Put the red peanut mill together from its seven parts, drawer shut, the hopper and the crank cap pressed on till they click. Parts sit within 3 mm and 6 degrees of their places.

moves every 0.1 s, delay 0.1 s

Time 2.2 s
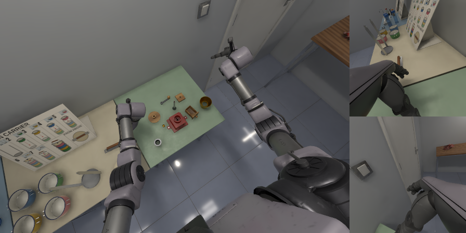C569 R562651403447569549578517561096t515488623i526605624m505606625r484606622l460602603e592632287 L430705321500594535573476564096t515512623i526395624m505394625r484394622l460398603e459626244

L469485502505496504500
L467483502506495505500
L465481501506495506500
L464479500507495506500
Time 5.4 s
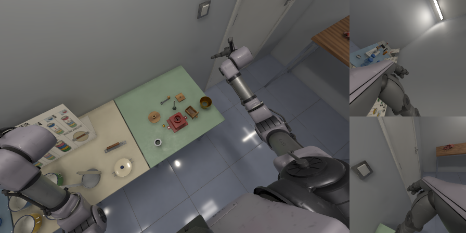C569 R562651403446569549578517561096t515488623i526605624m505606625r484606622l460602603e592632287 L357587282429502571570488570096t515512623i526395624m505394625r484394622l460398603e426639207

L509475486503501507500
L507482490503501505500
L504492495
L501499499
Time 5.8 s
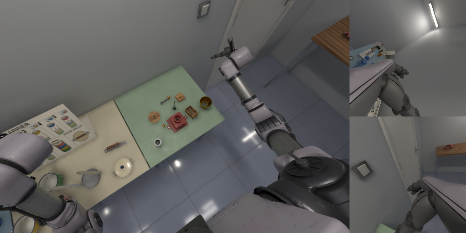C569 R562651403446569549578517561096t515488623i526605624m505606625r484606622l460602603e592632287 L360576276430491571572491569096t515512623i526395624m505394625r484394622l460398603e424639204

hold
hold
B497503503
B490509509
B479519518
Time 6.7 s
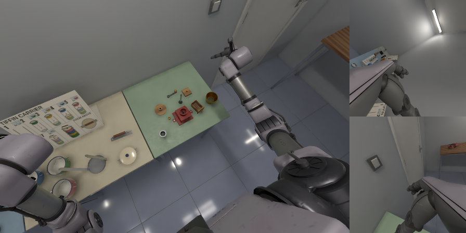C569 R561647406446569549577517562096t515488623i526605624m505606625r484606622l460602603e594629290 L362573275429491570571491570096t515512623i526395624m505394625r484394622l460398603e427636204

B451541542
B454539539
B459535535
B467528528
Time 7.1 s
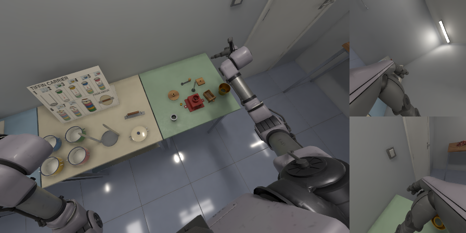C569 R560645402446569549577517562096t515488623i526605624m505606625r484606622l460602603e592627287 L361570272430491571571491570096t515512623i526395624m505394625r484394622l460398603e425633201

B477519520
B488511511
hold
hold
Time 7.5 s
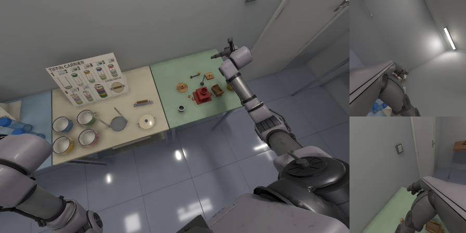C569 R563650404447569550578517560096t515488623i526605624m505606625r484606622l460602603e593631289 L361575278431491572573492568096t515512623i526395624m505394625r484394622l460398603e424638206

hold
hold
hold
hold
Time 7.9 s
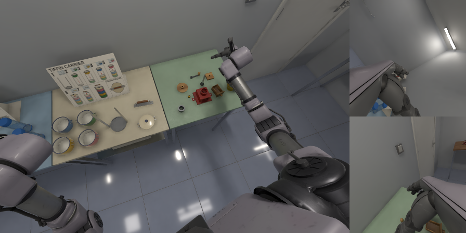C569 R564649405447569550578517560096t515488623i526605624m505606625r484606622l460602603e594631289 L362575279431491572572491568096t515512623i526395624m505394625r484394622l460398603e425638207

hold
R500504500e500504500 L500504500e500504500
R500509500e500509500 L500509500e500509500
R500516500e500516500 L500516500e500516500
R500521500e500521500 L500521500e500521500
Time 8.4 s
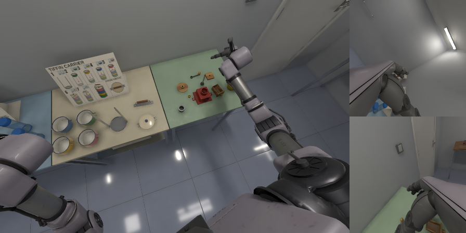C569 R561646404447569550578517560096t515488623i526605624m505606625r484606622l460602603e591628288 L359572278431491572572491569096t515512623i526395624m505394625r484394622l460398603e422634205

R500526500e499524499 L500526500e501524498
R500528500e499524499 L500527500e502525498
R500526500e499523499 L500525500e502523498
R500524500e500523499 L500524500e501523499
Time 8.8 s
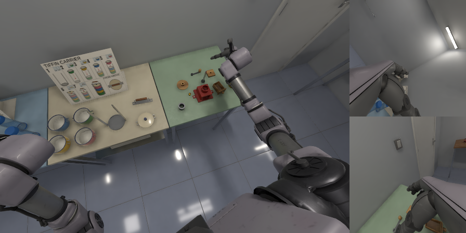C568 R562653404447568549578517561096t515488623i526605624m505606625r484606622l460602603e593634288 L361578277431491571572491569096t515512623i526395624m505394625r484394622l460398603e425640204

R500521500e500522500 L500522500e500522500
R500521500e500522500 L500521500e500522500
R500520500e500521500 L500520500e499521501
R500521500e500521500 L500521500e499521500
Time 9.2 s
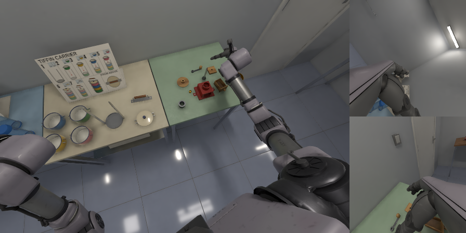C569 R564655401447569550578517560096t515488623i526605624m505606625r484606622l460602603e594636284 L362581274431491572572491569096t515512623i526395624m505394625r484394622l460398603e426643201

R500521500e500521500 L500521500e500521500
R500521500e500521500 L500521500e500521500
R500520500e501521500 L500520500e499521500
R500521500e500521500 L500521500e500521500
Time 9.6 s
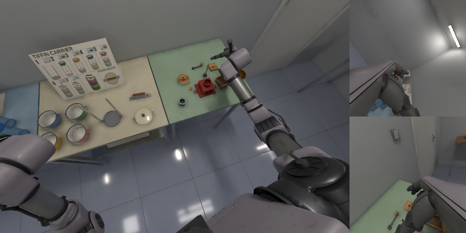C569 R564653408446569549577517561096t515488623i526605624m505606625r484606622l460602603e596633292 L365578278430491571571491570096t515512623i526395624m505394625r484394622l460398603e430640206

R500522500e500521500 L500522500e500521500
R500521500e500521500 L500521500e500521500
R500519500e501521501 L500519500e498521501
R500514500e502519502 L500514500e496518504
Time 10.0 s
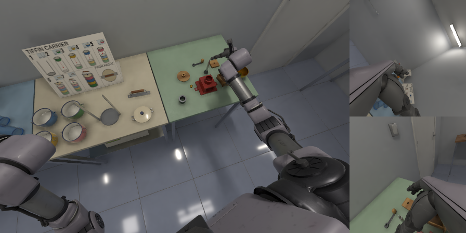C569 R564652404445569548576517562096t515488623i526605624m505606625r484606622l460602603e597633288 L366578272429491570570491570096t515512623i526395624m505394625r484394622l460398603e432640201

R500507500e502511501 L500507500e497511503
hold
hold
hold
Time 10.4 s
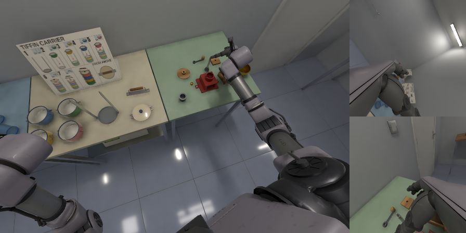C569 R563649405446568549577517562096t515488623i526605624m505606625r484606622l460602603e596631290 L364575274429491570571491570096t515512623i526395624m505394625r484394622l460398603e428638204

hold
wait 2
Rr501492501l500499501
Rr503462496l504480506
Rr505437470l511449498
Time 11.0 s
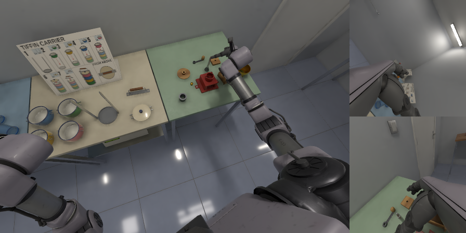C569 R563650405446569549577517562096t515488623i526605624m505606625r484605622l460602603e596632290 L364575274429491570571491570096t515512623i526395624m505394625r484394622l460398603e429638204

Rr504446450l512438471
Rr502472453l508458452
Rr500495472l502485462
Rr500500491l500499483
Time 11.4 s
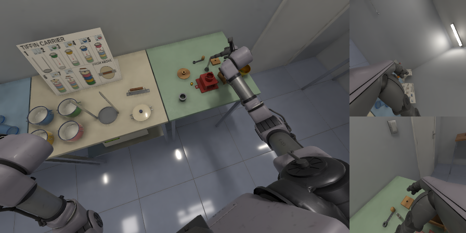C569 R563650405446569549577517562096t515488623i526605624m505606625r489540577l473537579e596632290 L364575274429491570571491570096t515512623i526395624m505394625r484394622l460398603e429638204

Rr500501496l500500495
R500507501500503500500t500503501i500497501m500497500l500501496
R501520503500509501500t500507501i499493501m500493500
R498533502500515501500t500510501i499490501m500490500l500501499
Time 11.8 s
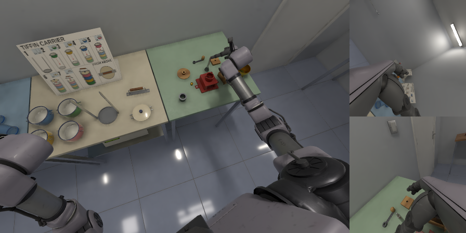C569 R563650405446569549578517561096t515488623i526605625m505606625r489540567l473537561e595632290 L364575275429491570571491570096t515512623i526395624m505394625r484394622l460398603e429638204

R492541500501518500500t500511501i499490500m500489500
R488540500501515500500t500510500i499491500m500489500
R489531502500508500500t500510500i499490500m500489500
R493519504500504500500t500511500i499489500m500489500
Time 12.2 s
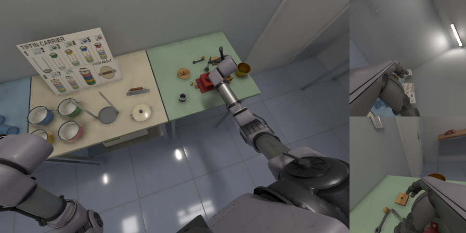C569 R561665406457568560588518543077t515501625i525592626m505593625r489540567l473538560e581638288 L364575274429491570571491570096t515512623i526395624m505394625r484394622l460398603e429638204

R497510504t500511500i499490500m500489500
R499505502t500511500i499490500m500489500
Rt500510500i499490500m500489500
Rt500509500i499489500m500489500
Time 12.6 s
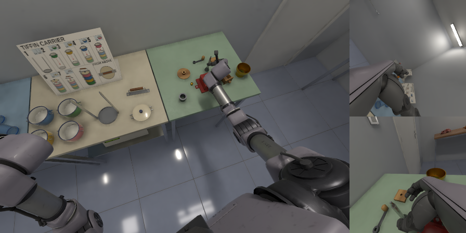C569 R559671408459568561590518540051t515514625i523579626m505579625r489540567l473538560e576638289 L364575274429491570571491570096t515512623i526395624m505394625r484394622l460398603e429638204

Rt500510500i499494500m500495500
Rt500503500i499494500m500495500
Rt500504500m500497500
Rt500503499i500496499m500497499r500500499
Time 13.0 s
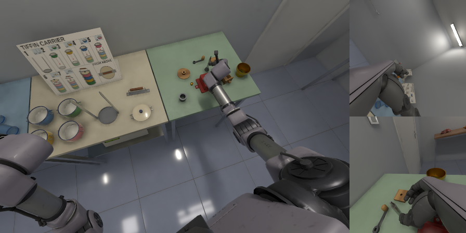C569 R559671408459568561590518540030t515524625i522569626m505570625r489540567l473538560e576638289 L364575274429491570571491570096t515512623i526395624m505394625r484394622l460398603e429638204

Rt501514497i499492498m500493498r500500497l500500498
Rt500502500i500500499m500499500r500499500l500499500
R497503503i500502501m500501501l500500501
R492509508500500499500r500500501l500500501
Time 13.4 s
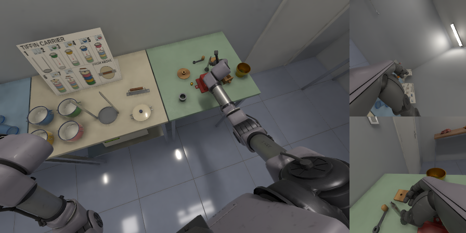C569 R559671408459568561590518540017t516531623i522563624m505564624r489540565l473538559e576639289 L364575274429491570571491570096t515512623i526395624m505394625r484394622l460398603e429638204

R489513512
R490513511
R495508507
R498504503
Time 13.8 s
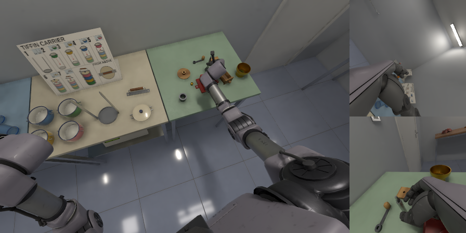C569 R556675412460568561590517540024t515527624i522567626m505567625r489540566l473538560e569637292 L364575275429491570571491570096t515512623i526395624m505394625r484394622l460398603e429638204

hold
R500500500
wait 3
R501500501
hold
hold
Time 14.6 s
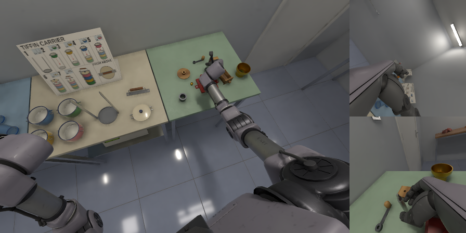C569 R555676412460568561590517540024t515527624i522567626m505567625r489540566l473538560e568636293 L364575274429491570571491570096t515512623i526395624m505394625r484394622l460398603e429638204

hold
Rt501510500i499494500
Ri499490497
Rt501509500i499490497
Ri499490497
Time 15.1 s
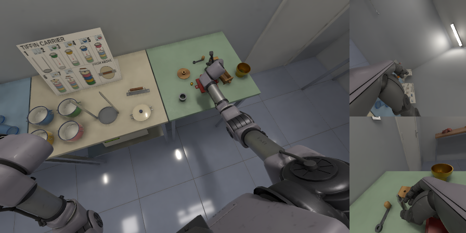C569 R556676413460568561590517540015t516534625i522562625m505567625r489540566l473538560e568636293 L364575274429491570571491570096t515512623i526395624m505394625r484394622l460398603e429638204

Rt501504500i499490496
Rt502507498i499490496
Rt502511497
hold
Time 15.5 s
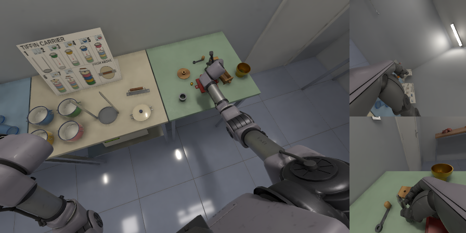C569 R556676413460568561590517540012t516534626i521555623m505567625r489540566l473538560e568636293 L364575274429491570571491570096t515512623i526395624m505394625r484394622l460398603e429638204

Rt502513496
Rt503514496
hold
hold
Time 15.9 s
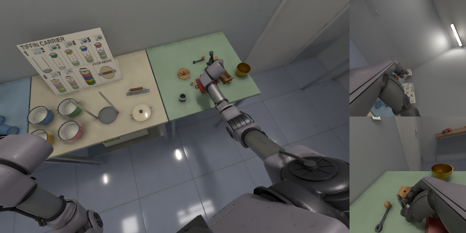C569 R556676413460568561590517540011t516535625i521556623m505567625r489540566l473538560e568636293 L364575274429491570571491570096t515512623i526395624m505394625r484394622l460398603e429638204

R500486499
R501472498
R502459495
R503455490
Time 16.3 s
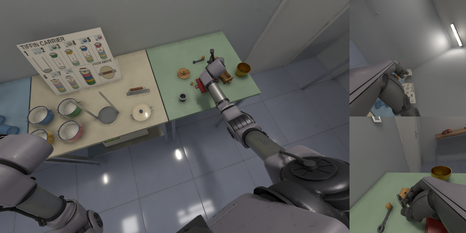C569 R556671412460568561590517540011t516536625i521557624m505567625r489540566l473538560e570636293 L364575274429491570571491570096t515512623i526395624m505394625r484394622l460398603e429638204

R503453482500498500500
R503455476500497501500
R500464468500495501500
R497472461500494500500
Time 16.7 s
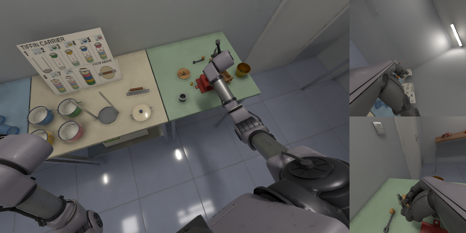C569 R557653405459568561589517542011t516536625i521557624m505567625r489540566l473538560e579637290 L364575274429491570571491570096t515512623i526395624m505394625r484394622l460398603e429638204

R494488459499493500500
R493502460498493500500
R494513472498494500500
R497516485
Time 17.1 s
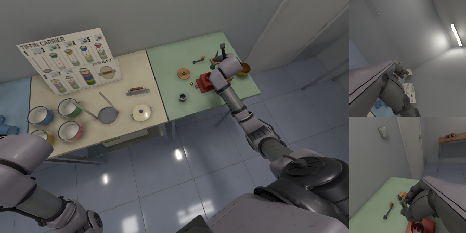C569 R555646389454568556585517549011t516536625i521557624m505567625r489540566l473538560e590640281 L364575274429491570571491570096t515512623i526395624m505394625r484394622l460398603e428638204

R498512494
R499507498500499500500
hold
hold
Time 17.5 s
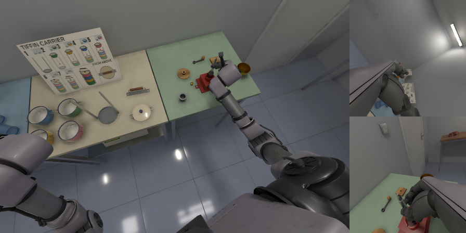C569 R554651385452569554584518552011t516536625i521557624m505567625r489540566l473538560e591641276 L364575274429491570571491570096t515512623i526395624m505394625r484394622l460398603e429638204

hold
hold
hold
R500509500500500501500
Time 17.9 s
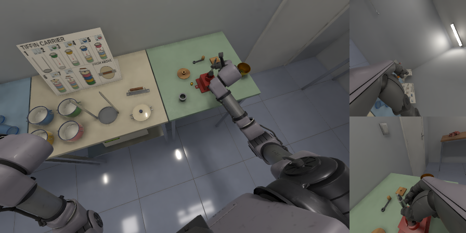C569 R554651385452569554584517552011t516536625i521557624m505567625r489540566l473538560e591641276 L364575274429491570571491570096t515512623i526395624m505394625r484394622l460398603e429638204

R500518499
R500523498
R500519499
R500515500
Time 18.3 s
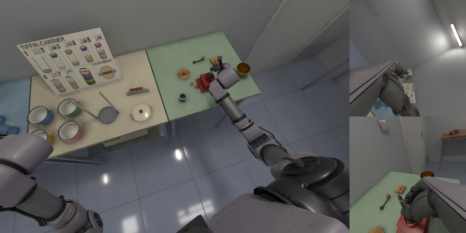C569 R554657384451569554584518552011t516536625i521557624m505567625r489540566l473538560e591642274 L364575274429491570571491570096t515512623i526395624m505394625r484394622l460398603e429638204

R500510501
R501508500
R500506500
R500504500
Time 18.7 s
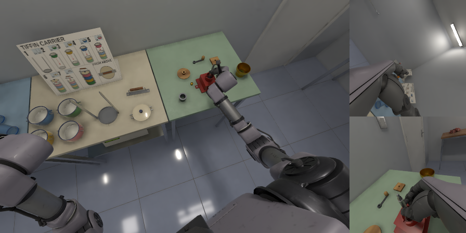C569 R554662385451569554584518552011t516536625i521557624m505567625r489540566l473538560e590643272 L364575274429491570571491570096t515512623i526395624m505394625r484394622l460398603e429638204

hold
hold
Rt500501500i500495498
Rt499500500i500500501
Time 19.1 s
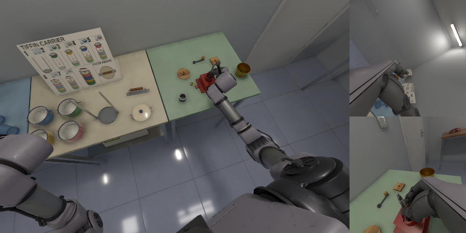C569 R554663385451568554584518552011t516536625i521557624m505567625r489540566l473538560e589644272 L364575274429491570571491570096t515512623i526395624m505394625r484394622l460398603e429638204

Rt500499500i500501500m500501500
hold
Ri500501499m500502500
Rt500499500i500501500m500502500
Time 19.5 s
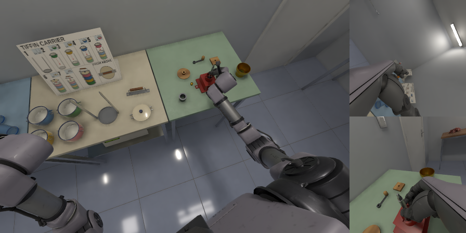C569 R554663385451569554584518552014t516534625i522559624m505568625r489540566l473538560e589644272 L364575274429491570571491570096t515512623i526395624m505394625r484394622l460398603e429638204

Rt500495499i501505500m500505500
Rt500491499i501508501m500505500
R500500500t499492499i501508501m500503500
Rt499495500i500504501m500499500
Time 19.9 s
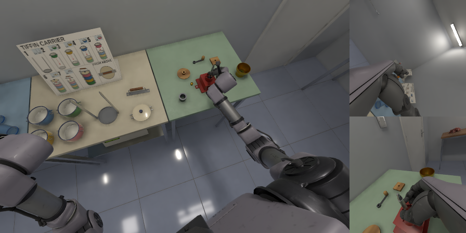C569 R554663385451569554584518552025t516529625i522565624m505573625r489540566l473538560e589644272 L364575274429491570571491570096t515512623i526395624m505394625r484394622l460398603e429638204

R503495497t499499500
R507486492m500497500
R511479489m500497500
R511478488m500497500
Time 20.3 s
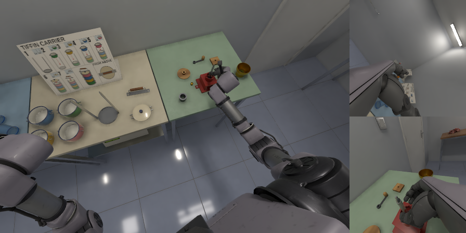C569 R555661383451568554584518552028t515526624i522567625m505571625r489540566l473538560e592643272 L364575274429491570571491570096t515512623i526395624m505394625r484394622l460398603e429638204

R508483491500499500500
R504490495
R502496498m500499500
hold
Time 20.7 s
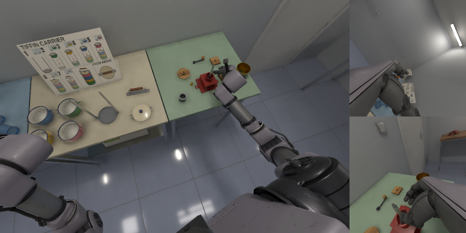C569 R559654379451568554583518552026t515526624i522567625m505568625r489540566l473538560e601639271 L364575274429491570571491570096t515512623i526395624m505394625r484394622l460398603e428638204

hold
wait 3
R493500487500497500500t500496500i500504500m500504500
R486500473500493499500t500493500i501507501m500507500
R479501460500490499500t500490500i501510501m500510500
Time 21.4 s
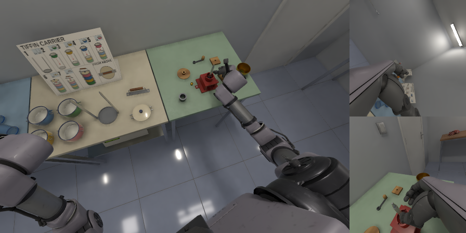C569 R559654379451568554583518553026t515526624i522567625m505567625r489540566l473538560e602639270 L364575275429491570571491570096t515512623i526395624m505394625r484394622l460398603e429638204

R474500457501487499500t500489500i501511500m500511500
R469500459501483498500t500488500i501511500m500511500
R464501462501480497500m500508500
R460503469502478497500
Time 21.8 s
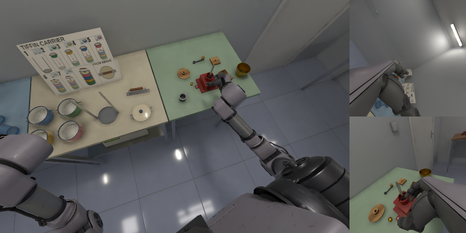C569 R548654360443569544572515568053t515513625i524581626m505581625r489540566l473538560e600643257 L364575274429491570571491570096t515512623i526395624m505394625r484394622l460398603e429638204

R458507478502476498500
R462520490501477498500
R467533503501479498500
R475541513502483499500
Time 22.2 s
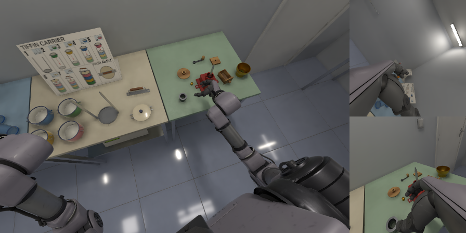C569 R531658350435571527548511587062t515508625i524585626m505585625r489540566l473538560e590649248 L364575274429491570571491570096t515512623i526395624m505394625r484394622l460398603e429638204

R481542518501487499500
R486537515501492500500
R489527509500496500500
R494517504500499500500
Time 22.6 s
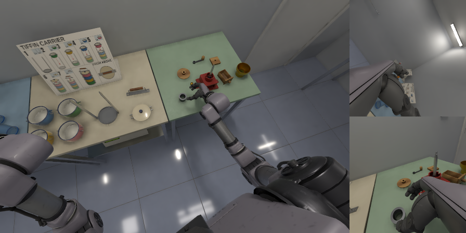C569 R522674355432572515530509595062t515508625i524585626m505585625r489540566l473538560e583650251 L364575275429491570571491570096t515512623i526395624m505394625r484394622l460398603e429638204

R497509502
hold
hold
hold
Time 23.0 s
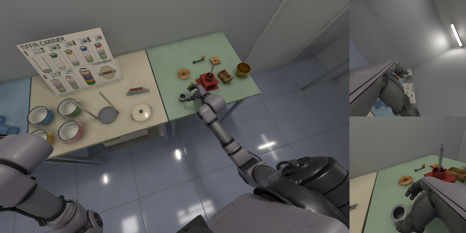C569 R520678356432572514529509595062t515508625i524585626m505585625r489540566l473538560e580651251 L364575274429491570571491570096t515512623i526395624m505394625r484394622l460398603e429638204

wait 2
R494512501
R488522502
R484524502
R487519502
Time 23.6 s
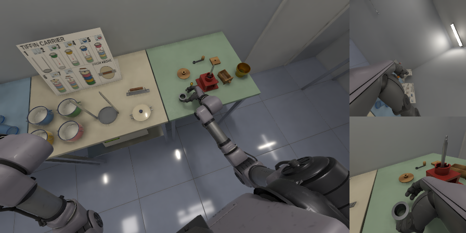C569 R517684356432572514529509595062t515508625i524585626m505585625r489540566l473538560e577651251 L364575274429491570571491570096t515512623i526395624m505394625r484394622l460398603e429638204

R493511502
R498504501
hold
hold
